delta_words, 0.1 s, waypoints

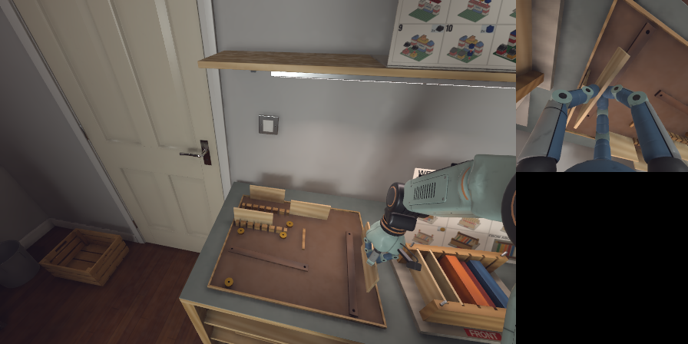R 353 595 347, 0 100 0, -96 0 26, 3, tips 0 -13 146, 7 5 145, -5 4 146. Base. Camera 1573, 0 60 80, 100 0 0

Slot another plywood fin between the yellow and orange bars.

R right 3 up 56 near 1 tipaway 0 close 2t500508495i492494494m509493494 B500500500
